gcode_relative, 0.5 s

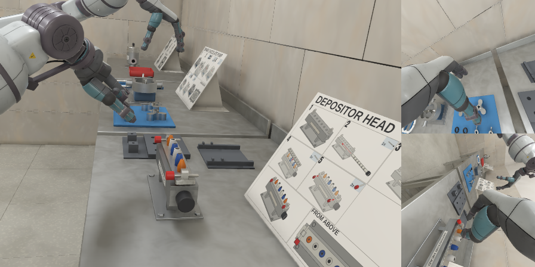R 519 -563 184, 66 -23 -71, 34 94 0, 17, tips 21 31 153, 23 84 154, 9 54 93. L 820 -127 298, 0 0 -100, -100 0 0, 119, tips 21 13 152, 30 -130 154, 6 -130 154. Camera 207 -1337 399, 53 80 -29, 84 -53 9

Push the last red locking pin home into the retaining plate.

M2
